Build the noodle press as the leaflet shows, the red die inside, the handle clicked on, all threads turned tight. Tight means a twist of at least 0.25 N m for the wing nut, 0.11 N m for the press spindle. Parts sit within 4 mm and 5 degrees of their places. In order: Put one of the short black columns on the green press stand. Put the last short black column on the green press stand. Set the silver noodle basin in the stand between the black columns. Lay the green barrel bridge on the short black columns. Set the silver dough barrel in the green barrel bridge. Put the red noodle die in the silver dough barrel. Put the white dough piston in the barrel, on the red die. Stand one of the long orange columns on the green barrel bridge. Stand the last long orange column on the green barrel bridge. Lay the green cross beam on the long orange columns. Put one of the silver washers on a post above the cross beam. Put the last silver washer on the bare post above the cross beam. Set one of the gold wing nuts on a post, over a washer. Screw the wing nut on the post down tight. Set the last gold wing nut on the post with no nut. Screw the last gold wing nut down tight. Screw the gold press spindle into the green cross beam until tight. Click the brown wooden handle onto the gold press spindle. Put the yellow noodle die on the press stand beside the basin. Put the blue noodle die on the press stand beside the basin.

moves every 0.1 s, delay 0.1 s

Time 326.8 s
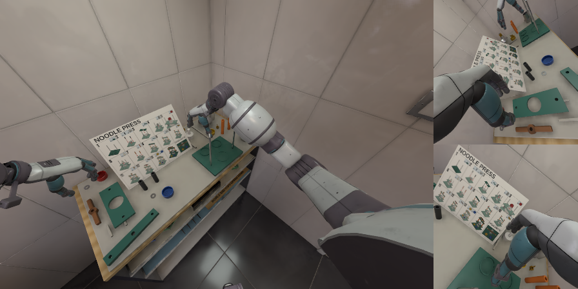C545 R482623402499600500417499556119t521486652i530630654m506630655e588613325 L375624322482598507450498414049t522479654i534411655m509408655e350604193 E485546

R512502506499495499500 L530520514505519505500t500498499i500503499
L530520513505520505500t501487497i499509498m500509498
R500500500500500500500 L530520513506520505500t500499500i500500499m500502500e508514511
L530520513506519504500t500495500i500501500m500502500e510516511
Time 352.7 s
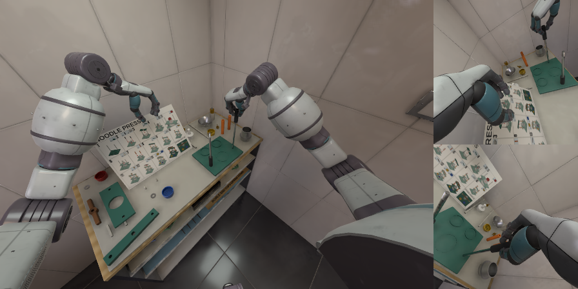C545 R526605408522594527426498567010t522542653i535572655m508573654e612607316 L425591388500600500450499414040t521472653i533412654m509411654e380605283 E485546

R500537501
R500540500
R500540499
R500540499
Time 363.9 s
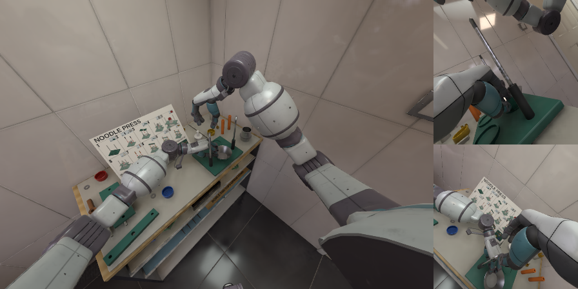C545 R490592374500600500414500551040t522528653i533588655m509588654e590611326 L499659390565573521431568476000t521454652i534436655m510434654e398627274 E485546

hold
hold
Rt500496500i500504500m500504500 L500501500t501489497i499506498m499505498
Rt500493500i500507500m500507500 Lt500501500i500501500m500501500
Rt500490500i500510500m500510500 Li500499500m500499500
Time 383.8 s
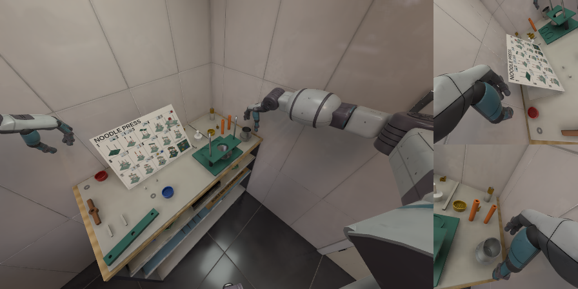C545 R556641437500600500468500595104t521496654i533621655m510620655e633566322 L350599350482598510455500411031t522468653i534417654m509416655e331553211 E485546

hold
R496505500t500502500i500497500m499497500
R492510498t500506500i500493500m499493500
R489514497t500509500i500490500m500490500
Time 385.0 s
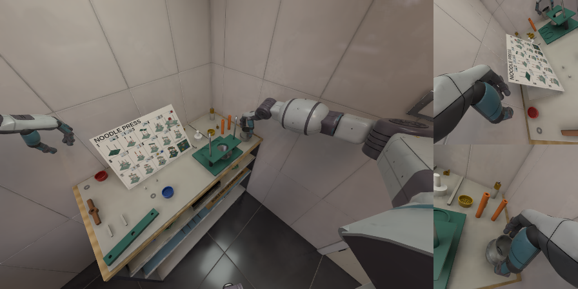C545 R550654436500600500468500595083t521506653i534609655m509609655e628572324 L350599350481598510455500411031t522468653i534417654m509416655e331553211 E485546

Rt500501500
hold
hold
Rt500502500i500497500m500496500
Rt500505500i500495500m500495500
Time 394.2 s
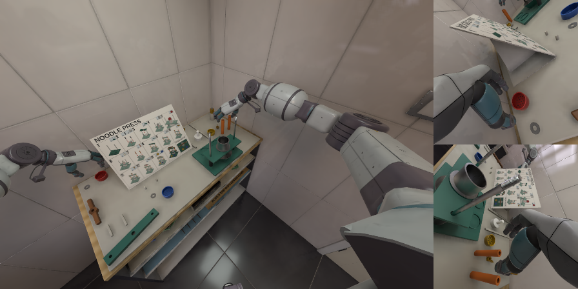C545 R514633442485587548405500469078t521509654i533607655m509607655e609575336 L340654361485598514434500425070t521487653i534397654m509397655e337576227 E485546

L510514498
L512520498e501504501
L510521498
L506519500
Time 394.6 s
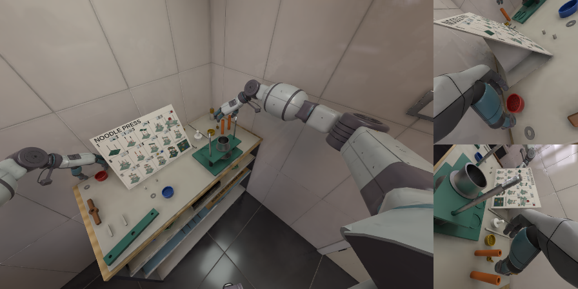C545 R514633442485587548405500469078t521509654i533607655m509607655e609575336 L344661360485598514434500425070t521487653i534397654m509397655e337578227 E485546

L503518500
L500515502
L498513501
L499508501
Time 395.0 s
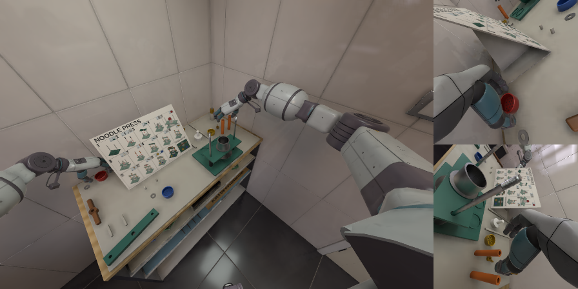C545 R514632442485587548405500469078t521509654i533607655m509607655e609575336 L344667361485598514434500425070t521487653i534397654m509397655e339581228 E485546

L500503500500501501500
hold
hold
Lt500497500i500502500m500502500
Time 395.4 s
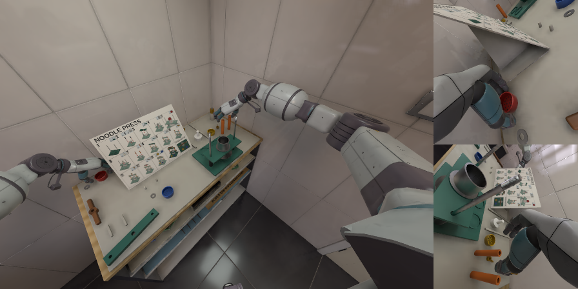C545 R514632442485587548405500469078t521509654i533607655m509607655e609575336 L344668361484598514433500425070t521487653i534397654m509397655e339581228 E485546

Lt500494500i500505500m500505500
Lt500494500i500505500m500505500
Lt500495500i500505500m500505500
Lt500496500i500505500m500506500
Lt500497500i500505500m500506500
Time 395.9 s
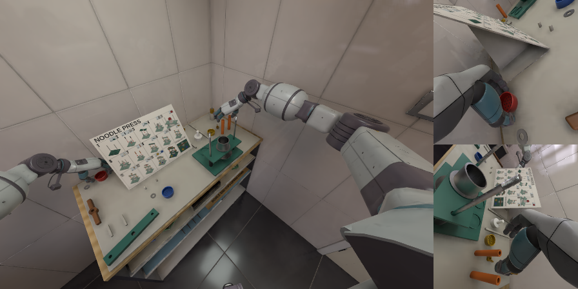C545 R514632442485587548405500469078t521509654i533607655m509607655e609575336 L344668361484598514433500425057t522481653i534403654m509403655e339581228 E485546

Lt500497500i500505500m500506500
Lt500496500i500505500m500506500
Lt500498500i500501500m500501499
Lt500492499i500502500m500503499
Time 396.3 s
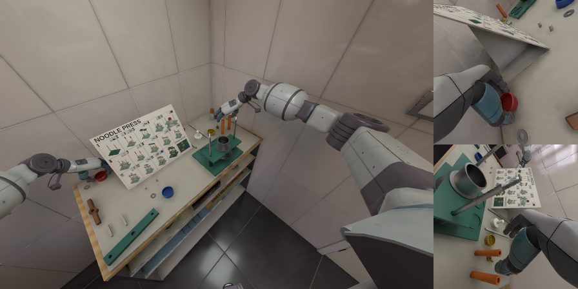C545 R514632442485587548405500469078t521509654i533607655m509607655e609575336 L344668361484598514433500425051t522480654i534408655m509409655e339581228 E485546

Lt501487498i499504499m500505498
Lt501485498i499506499m500506498
L500498500t501485498i499508499m500509498
L500490500
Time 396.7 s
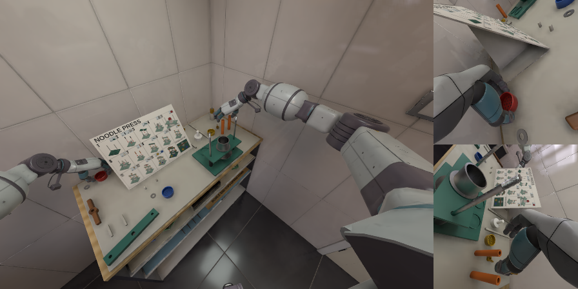C545 R514632442485587548405500469078t521509654i533607655m509607655e609575336 L344668360484598514433500425049t522477653i534408655m509409654e339581228 E485546

L500480500
L500472496500501499500m500508498
L501470490500502499500
L503468477500505498500
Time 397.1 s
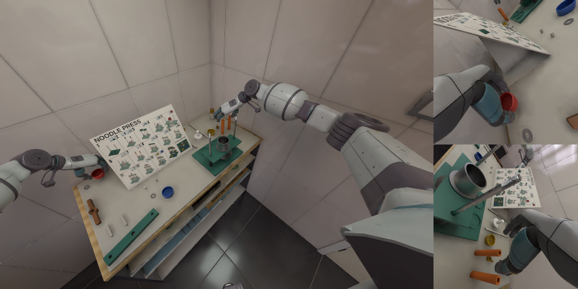C545 R514632442485587548405500469078t521509654i533607655m509607655e609575336 L344658359485598514432500426049t522478653i534408655m509409655e337577225 E485546

L506467466500509497500
L511467459500512496500e490473466
L518468459499513495500
L528469465499514495500
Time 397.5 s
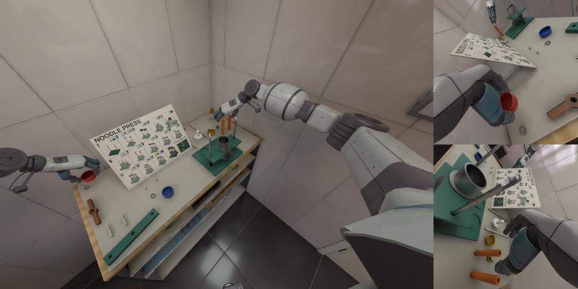C545 R514632441485587548405500469078t521509654i533607655m509607655e610575336 L349645344491598516422503437049t522478653i534408655m509409655e333566212 E485546

L537470475499514496500
L546474490499513497500
L551478502498512498500
L553482513498510499500
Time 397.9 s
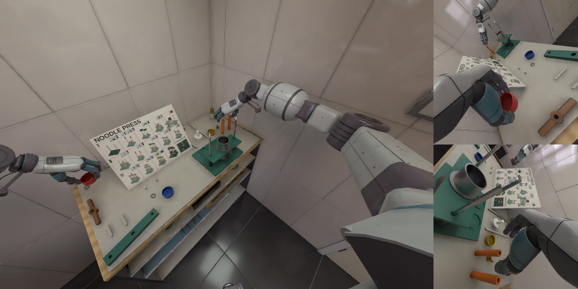C545 R514632441485587548405500469078t521509654i533607655m509607655e609575336 L366634338497599517412505452049t522478653i534408655m509409655e332563209 E485546

L553485519499509499500e503512529
L552487523499508499500e505513534
L550488525499507500500e507514538
L550489527500506500500e509516541
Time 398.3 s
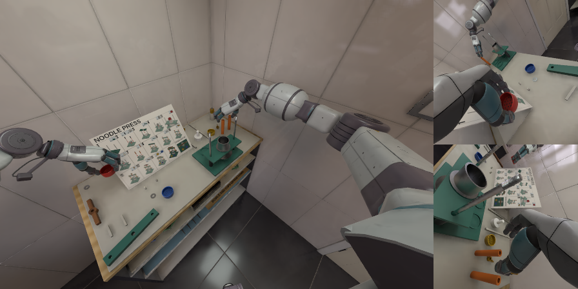C545 R514632442485587548405500469078t521509654i533607655m509607655e609575336 L387628346499599516407505463049t522478653i534408655m509409655e334569223 E485546

L549492528500506500500e511516543
L549492529500506500500
L548490531500506500500
L548493531500506500500
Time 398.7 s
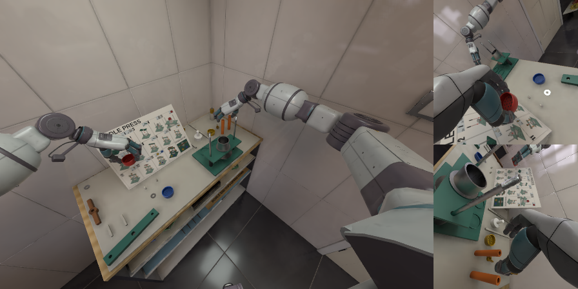C545 R514632442485587548405500469078t521509654i533607655m509607655e609575336 L407624357500599515405504471049t522478653i534408655m509409655e340575241 E485546

L548494531501506501500
L548493531501506501500e521507548
L548493531501506500500e523504549
L548494531500506500500
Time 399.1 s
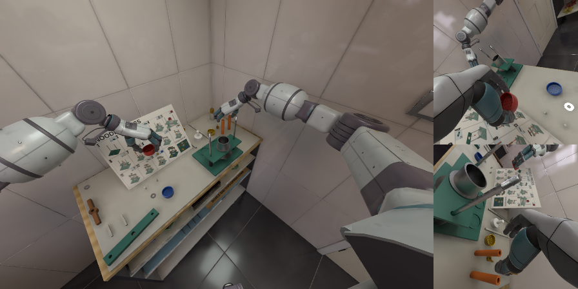C545 R514632442485587548405500469078t521509654i533607655m509607655e609575336 L427621370500599516402504479049t522478653i534408655m509409655e349579261 E485546

L548496530500506501500
L549496530501506501500
L549497528501507501500e532501543
L551497526501507500500e533500541
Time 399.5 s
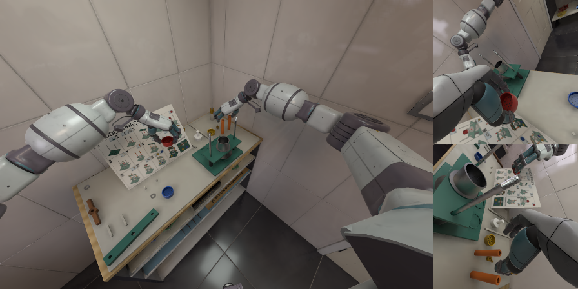C545 R514632441485587548405500469078t521509654i533607655m509607655e609575336 L447620381501599515401503488048t522478653i534408655m509409655e362581279 E485546

L552497524501507500500e534499539
L553500520501507501500
L553501518502508501500
L555500515502508501500
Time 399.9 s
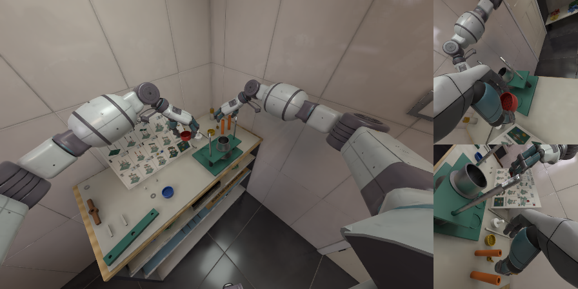C545 R514632441485587548405500469078t521509654i533607655m509607655e609575336 L469619390502599516400502498048t522478653i534408655m509409655e376581295 E485546

L556503511502508501500
L556504507502508501500e537499527
L555505504502508501500e536498524
L553505502502508501500e535500521
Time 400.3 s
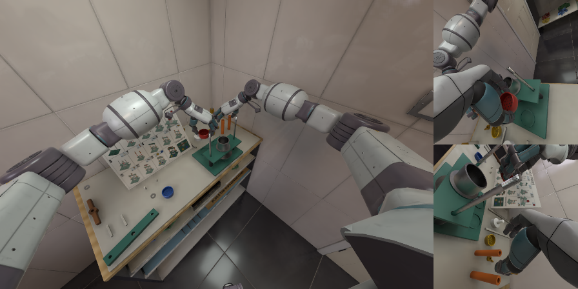C545 R514632442485587548405500469078t521509654i533607655m509607655e609575336 L491621393502598518401500510048t522478653i534408655m509409655e392581306 E485546

L550507498502508500500e533503517
L539507497502507500500
L527504497502505500500
L513502498
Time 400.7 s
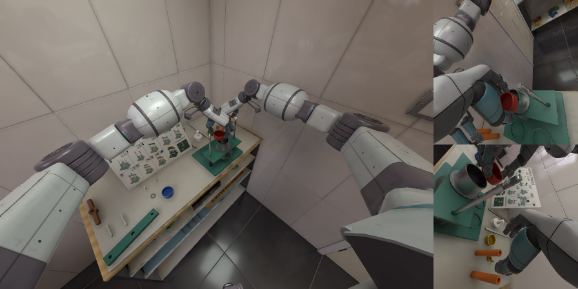C545 R514632442485587548405500469078t521509654i533607655m509607655e609575336 L508623393503598520402499520048t522478653i534408655m509409655e403582312 E485546

L504501498
hold
hold
hold
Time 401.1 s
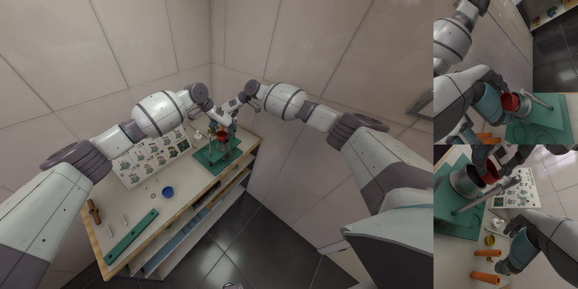C545 R514632442485587548405500469078t521509654i533607655m509607655e609575336 L509624392504598520402500520048t522478653i534408655m509409655e404582312 E485546

hold
L505503499499500501500
L508507498499500503500
L508509498
L504508499499500501500
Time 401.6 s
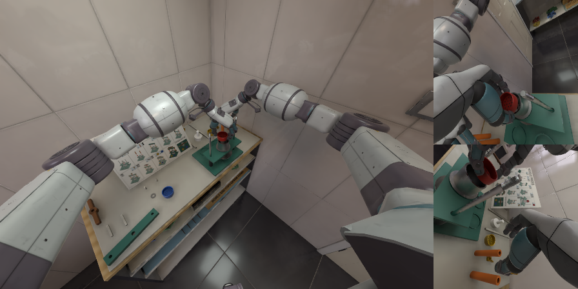C545 R514632442485587548405500469078t521509654i533607655m509607655e609575336 L511625392501598519402498520048t522478653i534408655m509409655e406582313 E485546

L501508500
L500507500
hold
hold
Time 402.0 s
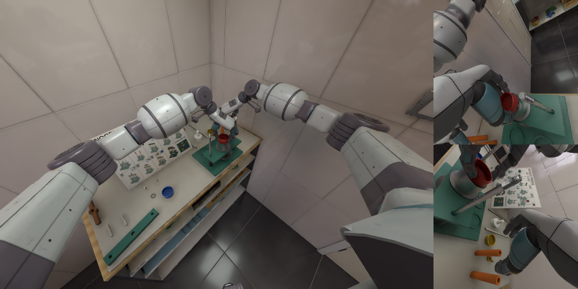C545 R514632442485587548405500469078t521509654i533607655m509607655e609575336 L512628391501598518402498520048t522478653i534408655m509409655e407584313 E485546

L500500500
hold
Lt500489498i500505499m500505499
Lt500496500i500502500m500502500
Lt500501500i500499500m500499500
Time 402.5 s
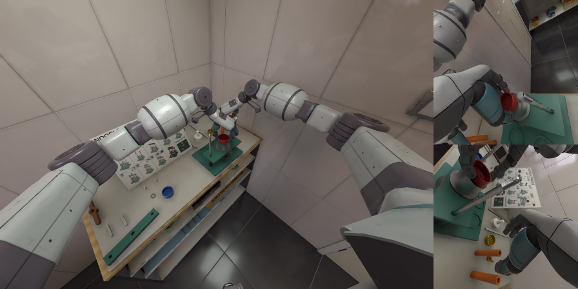C545 R514632442485587548405500469078t521509654i533607655m509607655e609575336 L512629391501598519402498520049t522478653i534408655m509409655e407584313 E485546

hold
Li500499500m500499500
Lt500501500i500499500m500499500
Lt500503500i500497500m500497500
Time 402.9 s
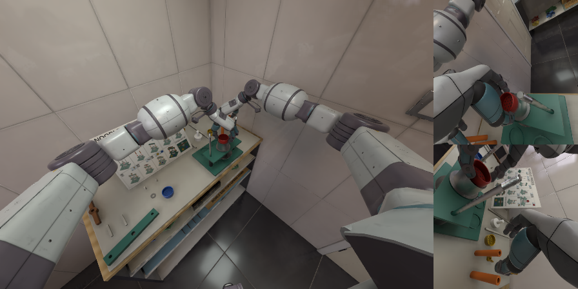C545 R514632442485587548405500469078t521509654i533607655m509607655e609575336 L512629391501598519402498520052t522480653i534407655m509407655e407584313 E485546

Lt500507500i499493500m500492500
Li500493500m500492500
Lt500503500
hold
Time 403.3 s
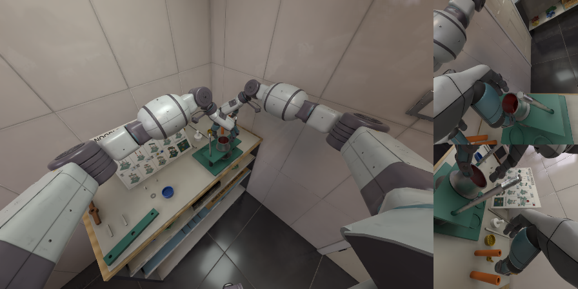C545 R514632442485587548405500469078t521509654i533607655m509607655e609575336 L512628391501598519402498520066t521486653i534400655m509400655e407584313 E485546

hold
R500498500 L500498500
R500489500 L500490500
R500477500 L500481501
R500461500e505481503 L499476501
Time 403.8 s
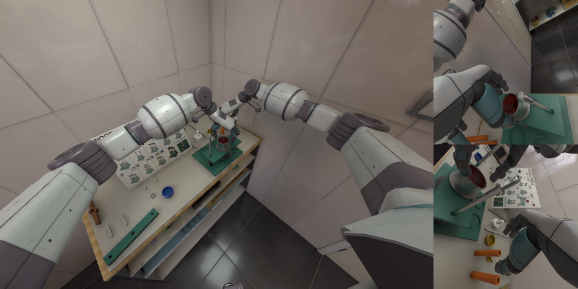C545 R514630441485587548405500469078t521509654i533607655m509607655e610574336 L512626391501598518402498520067t521486653i534399655m509399655e407582313 E485546

R499451499e505477504 L498478501500499500500
R499446500e504476504 L490486507500495500500
R499449500e502479504 L480494514499491499500
R500459501e502483504 L469505521498487498500
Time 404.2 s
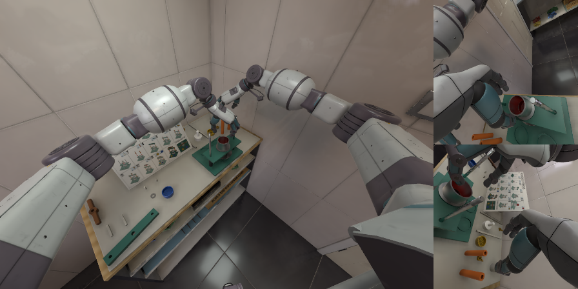C545 R514610442485586548405500469078t521509654i533607655m509607655e612565338 L509619394500598519401497516067t521486653i534399655m509398655e404579314 E485546

R499472501e501488503 L463511525498484498500
R500487500 L461516527498481498500
R500493501 L462515526499481498500e484503490
L465517526499481498500e488503491
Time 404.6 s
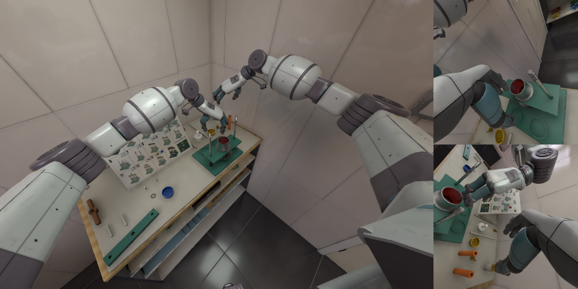C545 R514600441485587548405500469078t521509654i533607655m509607655e612561338 L495623403500599515400501492067t521486653i534399655m509398655e399581310 E485546

L467519527499481499500e492504494
L470519529498481499500e499504498
L472520531497481499500e504502501
L475518534497481499500e509500505
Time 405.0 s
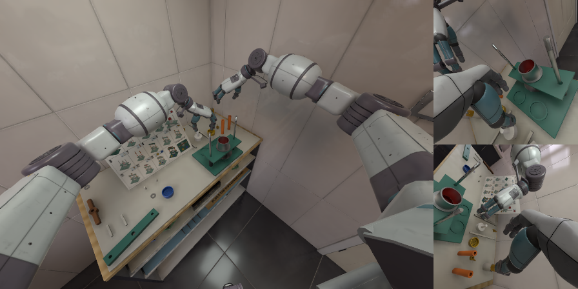C545 R514600441485587548405500469078t521509654i533607655m509607655e612561338 L482631415498599511406502466067t521486653i534399655m509398655e397582309 E485546

L477518536497481499500e514499507
L478518536497482499500
L478515536498482499500
L480514534498482499500
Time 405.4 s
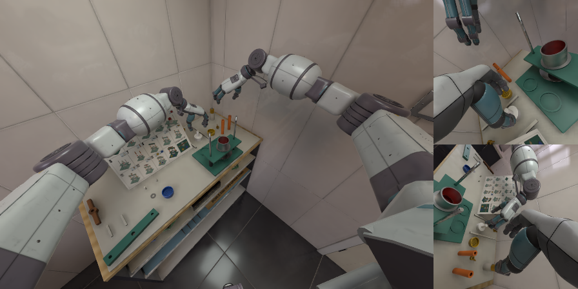C545 R514600441485587548405500469078t521509654i533607655m509607655e612561338 L472638429498600504418501443067t521486653i534399655m509398655e405581313 E485546

L481515531498483499500
L485511526499487499500
L491507518499491500500
L496504509
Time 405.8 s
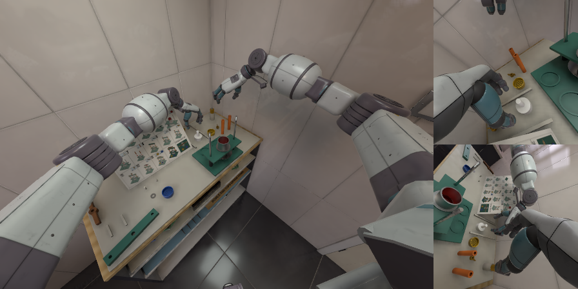C545 R514600441485587548405500469078t521509654i533607655m509607655e612561338 L465644440500600499432500427067t521486653i534399655m509398655e413580317 E485546

L499501503
L500500501501500500500
hold
L501501500t500497500i500502500m500502500
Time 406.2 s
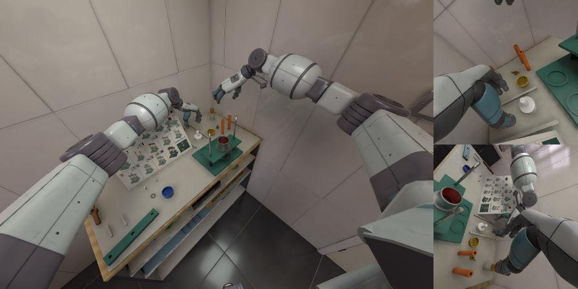C545 R514600442485587548405500469078t521509654i533607655m509607655e612561338 L464644442500600499433500425067t521486653i534399655m509398655e414580317 E485546

L505503497t500493500i500505500m500506500
L508506495t500490500i500508500m500509500
L510507493t500489500i500510500m500511500
L510507493t500490500i500511500m500506500
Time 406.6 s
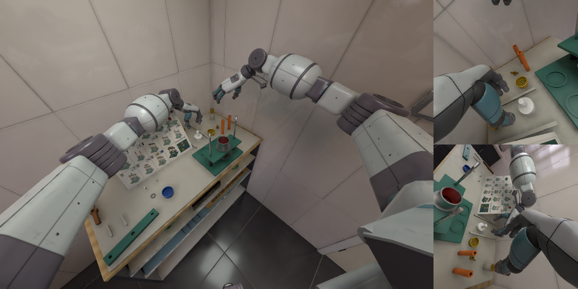C545 R514600441485587548405500469078t521509654i533607655m509607655e612561338 L467646441500600500433500426052t522478653i534405655m509406655e414581316 E485546

L510508493t500497500i500506500m500506500
L509510493t500497500i500504500m500505500e496504497
L508511494t500498499i500503499m500503499
L507511495t501488498i499507499m500506498
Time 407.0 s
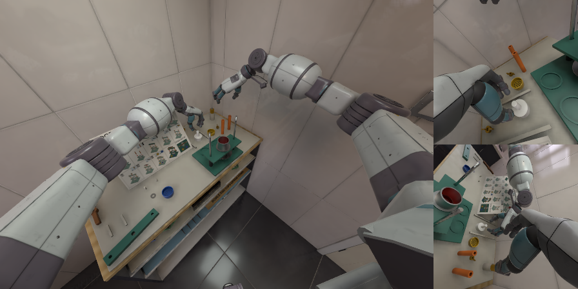C545 R514600441485587548405500469078t521509654i533607655m509607655e612561338 L471649438500600500433500425037t522471653i534414655m509414655e412583315 E485546

L506513496t500499500i500501500m500501500
L504514497t500496499i500502499m500503499
L502514499t499504501i500497501m500498501
L500513500
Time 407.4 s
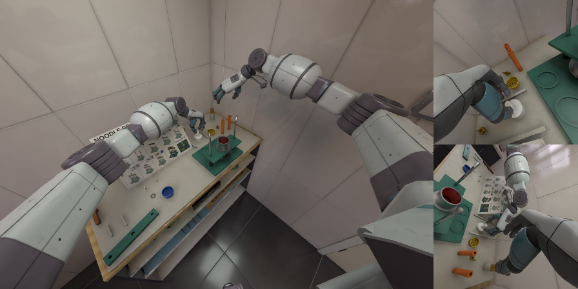C545 R514600441485587548405500469078t521509654i533607655m509607655e612561338 L473654436500600500433500425028t522466652i534418654m509417654e414586314 E485546

L499509500
Lt500502500m500499500
L500499500501500500500
L500499500
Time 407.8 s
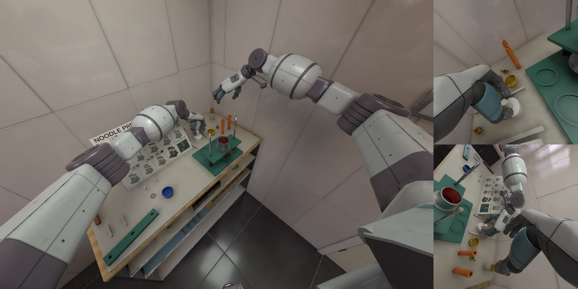C545 R514600441485587548405500469078t521509654i533607655m509607655e612561338 L473657436500600500433500425034t521469653i533415655m509415655e414587314 E485546

hold
Lt500498500i500504499m500502500
Lt500495500i500507499m500505500
Lm500505500
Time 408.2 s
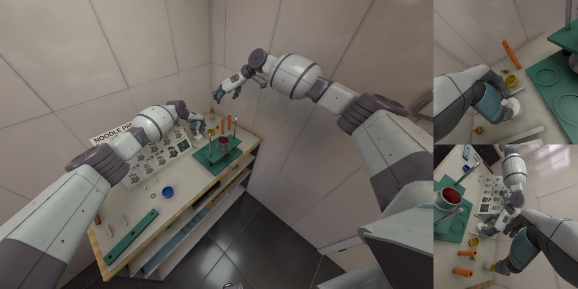C545 R514600441485587548405500469078t521509654i533607655m509607655e612561338 L473657436500600500433500425032t521469653i533417655m509416655e414587314 E485546

Lt500496500i500504500m500505500
Lt500497500i500504500m500505500
Lt500497500i500504500m500505500
Lt500496500i500504500m500505500
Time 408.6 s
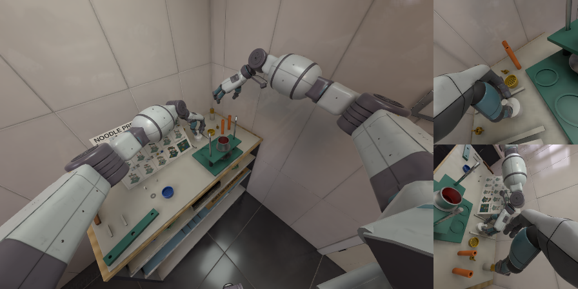C545 R514600441485587548405500469078t521509654i533607655m509607655e612561338 L473657436500600500433500425020t522464653i533423654m509422655e414587314 E485546

Lt500496500i500504500m500505500
Lt500496500i500504500m500505500
Lt500496500i500504500m500505500
Lt500501500i500504500m500500499
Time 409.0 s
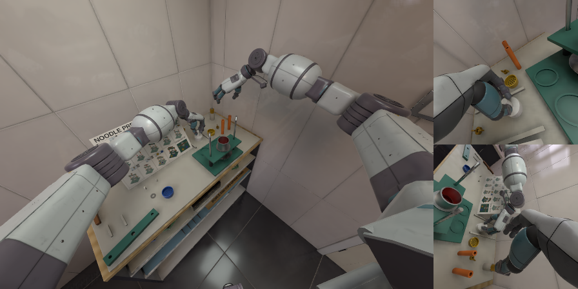C545 R514600441485587548405500469078t521509654i533607655m509607655e612561338 L473657436500600500433500425011t522460653i534428654m509428655e414587314 E485546

Li500504500m500500499
Li500505500
Lt500495499i500500499m500502500
Lt500490498i499501499m500504499
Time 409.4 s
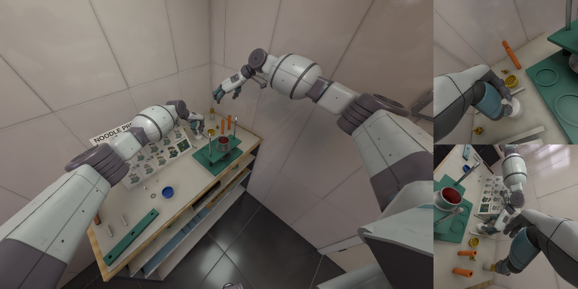C545 R514600441485587548405500469078t521509654i533607655m509607655e612561338 L473657436500600500433500425011t522461653i534433655m509428654e414587314 E485546

Lt501489498i499501499
R500498500 L500498500t501490498i499504499m500505498
R500489500 L500490500t500491497
R500476500 L500480500
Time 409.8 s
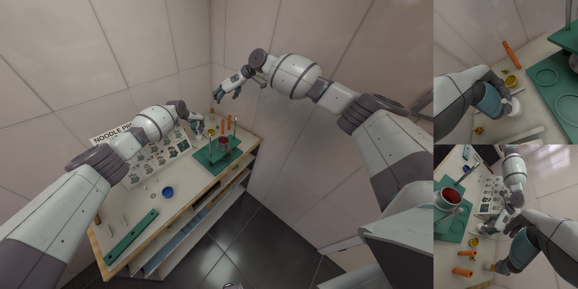C545 R514599441485587548405500469078t521509654i533607655m509607655e612561338 L473657436500600500433500425008t522458653i533431655m509428655e413587314 E485546

R500460500 L502470498500499500500m499506497
R499451499e498478504 L506466494499497500500t500491497i499504498e485485499
R499448499e497476505 L513463485500493500500t500489497i499505498m499507497e478485496
R500449500e496477505 L519459478500489500500t500488497e473486494
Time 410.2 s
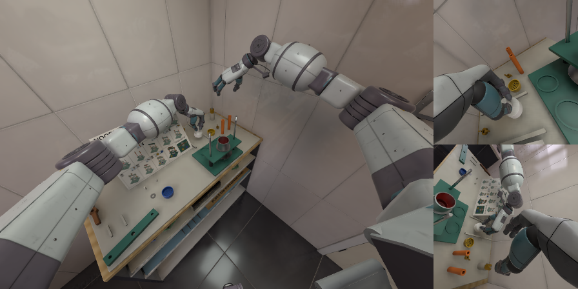C545 R514583441485586548405500469078t521509654i533607655m509607655e611553340 L474645435500600500436500424008t522458653i533432654m509429654e407582313 E485546

R500459499e496482504 L525460472500487500500t501487496i499505498m500507497e475488493
R500473499 L527463470499485500500
R500485501 L528463470499484500500
L529462470500483500500
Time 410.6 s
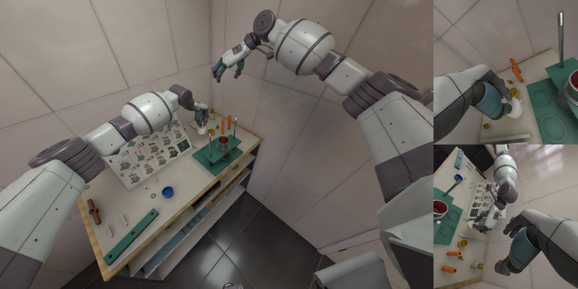C545 R514568441485587548405500469078t521509654i533607655m509607655e610547341 L484628423499600500451500413007t522457653i533432654m509428654e399577311 E485546

L530465468500482500500
L531467467500482500500
L532472466499482500500e509492507
L533480465499481500500e514494509
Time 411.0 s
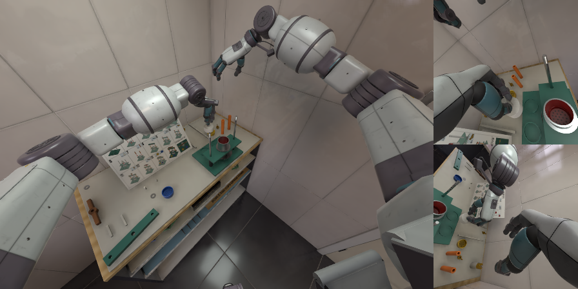C545 R514567441485587548405500469078t521509654i533607655m509607655e610547341 L495615410500600500475500403007t522457653i533432654m509428654e399574312 E485546

L533490465499481500500e518499509
L530499468500483501500
L524504475500487501500
L517505483499491501500
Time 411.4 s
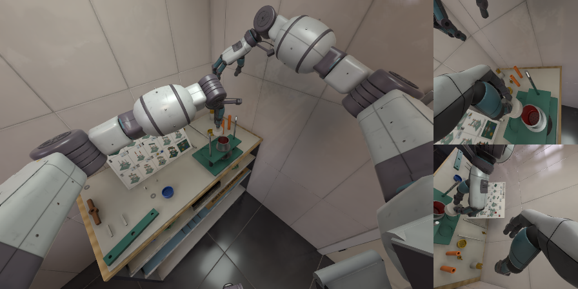C545 R514567441485587548405500469078t521509654i533607655m509607655e610547341 L507611396500600501499501400007t522457653i533432654m509428654e405576315 E485546

L509504491499495500500
hold
hold
hold
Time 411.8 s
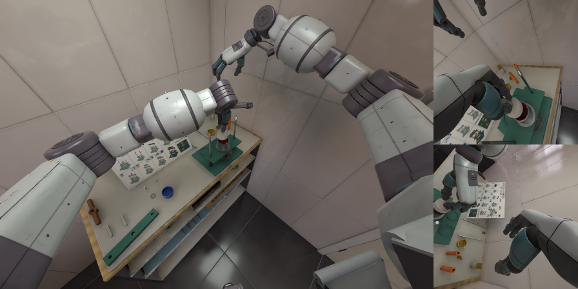C545 R514567441485587548405500469078t521509654i533607655m509607655e610547341 L510612393500600500506500400007t522457653i533432654m509428654e408577316 E485546

hold
Lt500488496m499508496
L501501500
L503505498500500501500
L506510497
